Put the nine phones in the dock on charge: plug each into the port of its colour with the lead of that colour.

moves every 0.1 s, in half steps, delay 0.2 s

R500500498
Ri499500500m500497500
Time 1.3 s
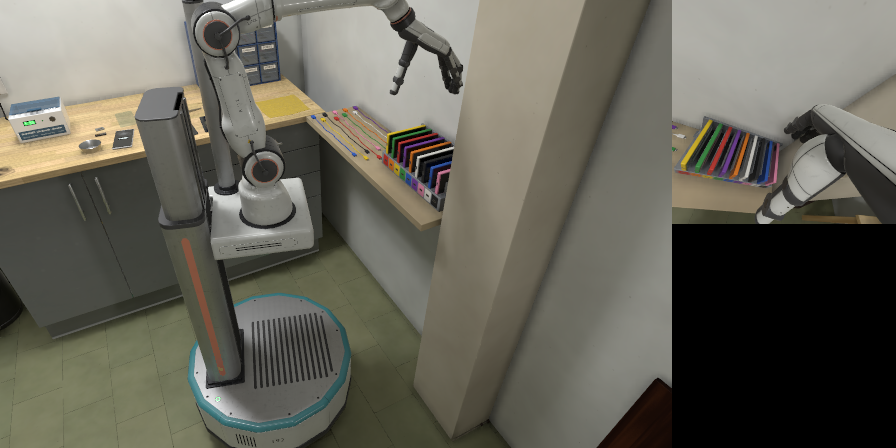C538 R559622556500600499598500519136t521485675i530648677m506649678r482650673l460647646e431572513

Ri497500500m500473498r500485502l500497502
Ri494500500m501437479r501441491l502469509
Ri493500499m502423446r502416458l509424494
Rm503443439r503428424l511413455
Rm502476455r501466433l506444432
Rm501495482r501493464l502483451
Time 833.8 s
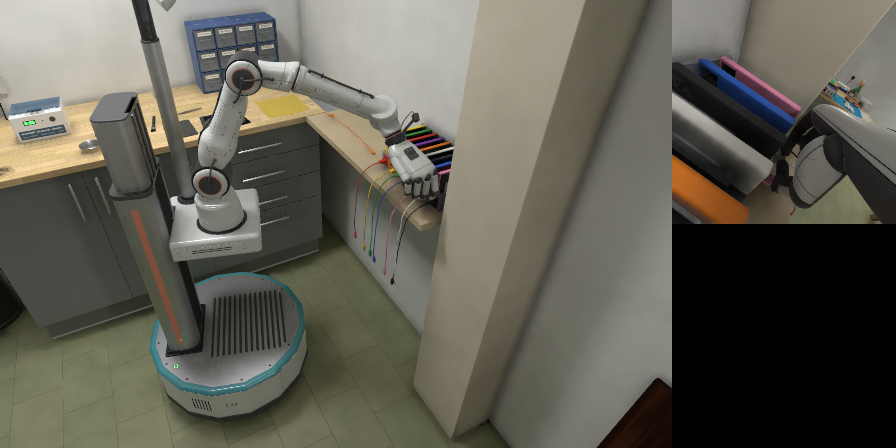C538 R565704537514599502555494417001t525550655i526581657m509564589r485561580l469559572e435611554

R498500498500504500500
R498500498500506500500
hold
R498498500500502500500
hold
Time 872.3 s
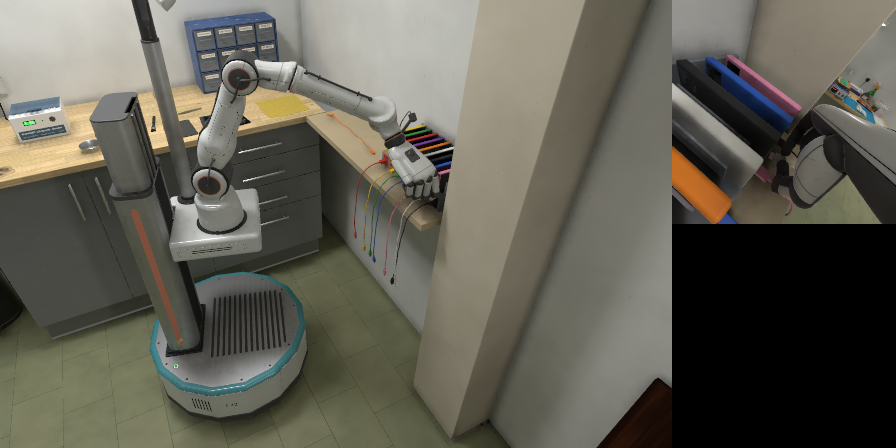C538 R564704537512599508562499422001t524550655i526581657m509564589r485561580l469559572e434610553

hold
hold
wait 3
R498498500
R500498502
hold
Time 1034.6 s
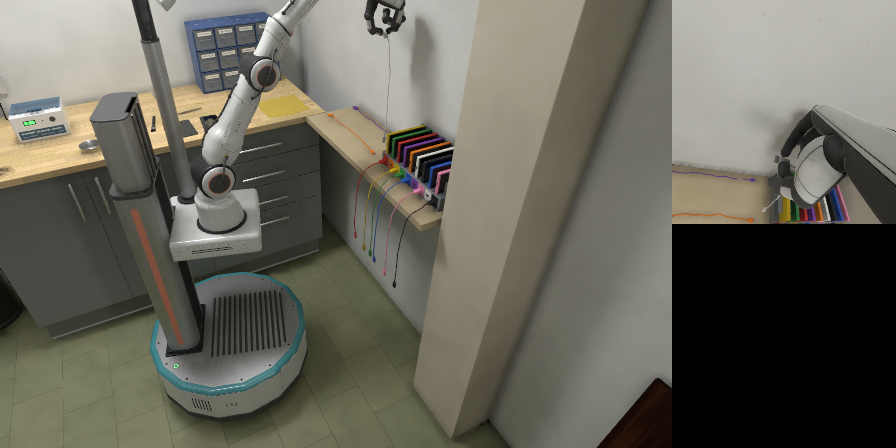C538 R539609639504599515599494514001t521550656i526580658m509565588r486562579l468560572e441619579

R496496494
hold
hold
hold
hold
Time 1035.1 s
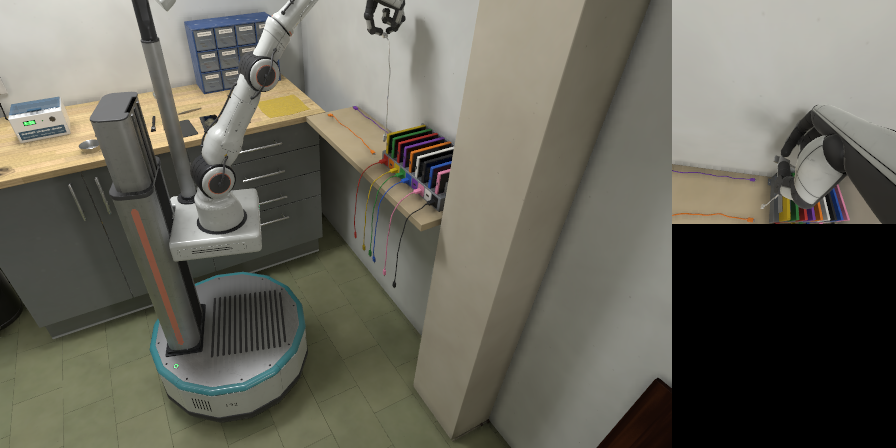C538 R539609639504599515599494514001t521550656i526580658m509565588r486562579l468560572e441618578

hold
hold
R498502498
R500504498t502507497i501494497m500499501l501500501
R500508498500498500500r500499501l501499501
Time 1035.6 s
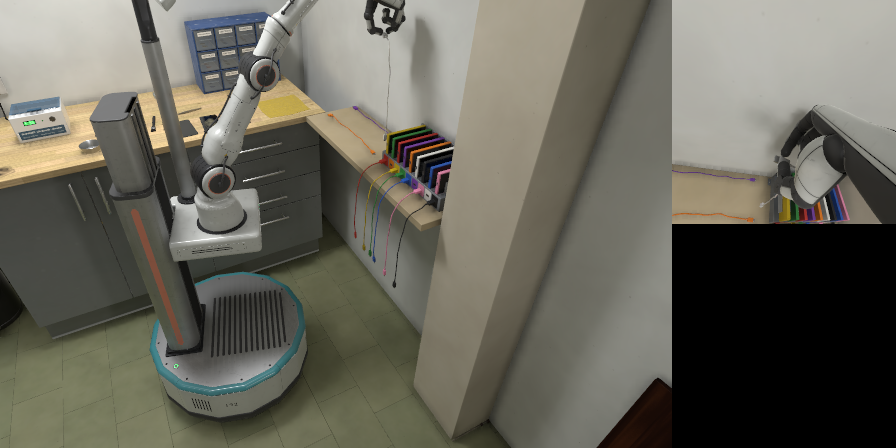C538 R539609639504599515599494514001t521550656i526580658m509565588r486562579l468560572e441618578

R500514500m500499502l501499502
R500522502500496500500m500500502r500499502
R502528502m500500502
R502528502502496498500m500500502l501500501
R502530504502496498500t502506497i501495497
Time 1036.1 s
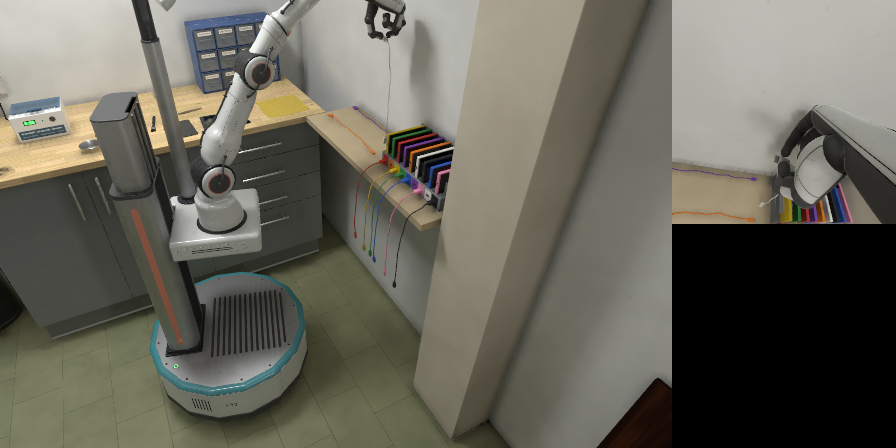C538 R539613640503599514598495516001t521550656i526580658m509563590r486561581l469559573e437616576

R500530506500496500500t502507497i501494497
R499532508500496500500t502506497i501495497
R495534510502496498500
R491536511502494498500t502507497i501494497r500499501l501500501
R487540517500494500500r500499500l501500500
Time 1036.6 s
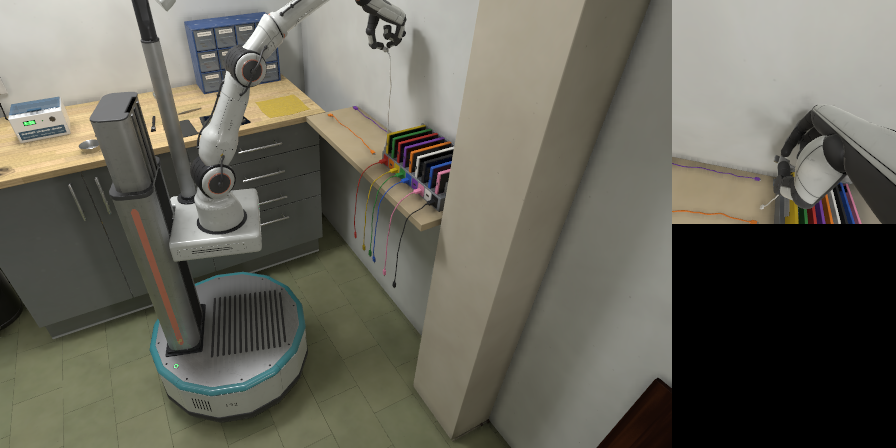C538 R540622642502599514598495520001t521550656i526580658m509563592r486560582l469558574e432612573

R488544525500494500500m500500499r500500499
R483552534500492500500t502506497i501495497
R479558540500490500500m500500501r499500500l500500501
R476564548500488500500t502507497i501494497r500500501
R474570554502488500500i501493497m499500500r500500499l501500500
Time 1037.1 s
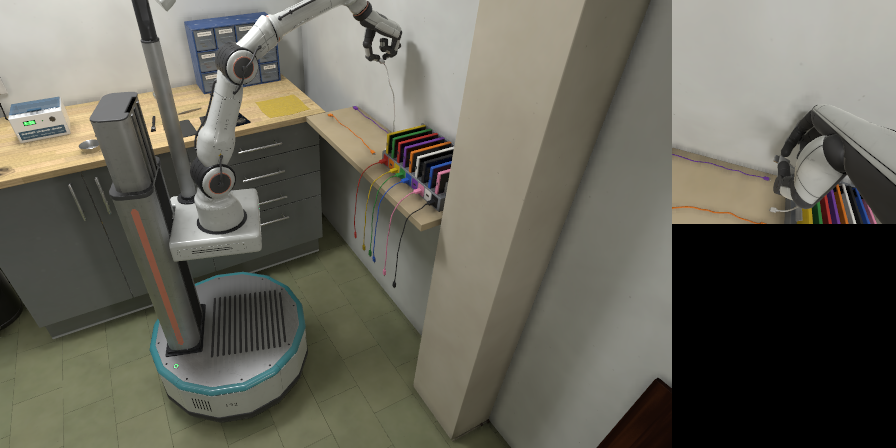C538 R537635648502599514596494526001t521550656i526580658m509563591r486560582l469558574e426610570

R473572558502490498500i501494497m500500499r500500499l501500499
R469574565502492498500i501493497r500501498
R466576569502494500500t501509496m500500498l500501499
R464580573500494500500t501508497r500501498l500501499
R464580575500494500500t501508496m500501498l500501499
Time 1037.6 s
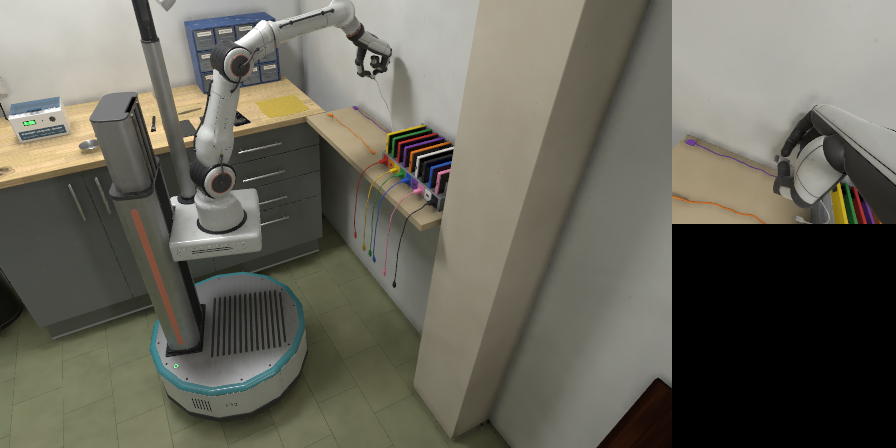C538 R531654664501599514593494536001t522550656i526580658m509563592r486560581l469558574e423609572

R462582579502496500500t502509496i502492496
R462582577502496500500i502491495
R460582579502496500500t502510495
R462582579502496500500
R464580577502496500500
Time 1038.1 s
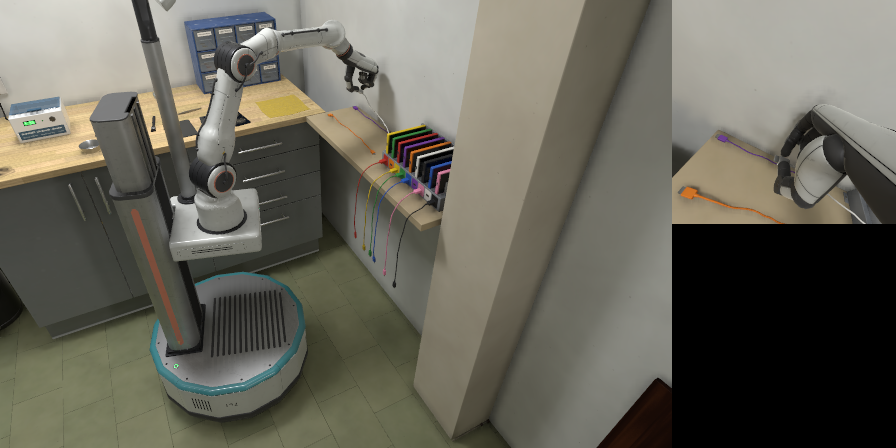C538 R520677685500599514591495541001t521550656i526580658m509564589r486561580l469559573e425612580

R466574571
R467566565502498500500
R471556559502498498500
R478546548
R483536536
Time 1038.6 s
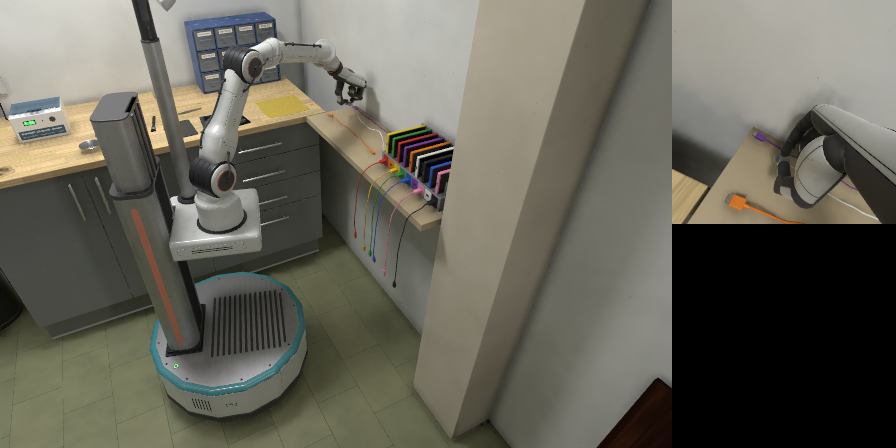C538 R511698706499599514590495544001t521550656i526580658m509564589r486561580l469559573e427619593

R488528523t501509496i501492496
R493518511t502508496
R494512504t503506497i501495497
R496508500m500499502r500500501l501499501
Rt502506497m500499503r500499502l501499502
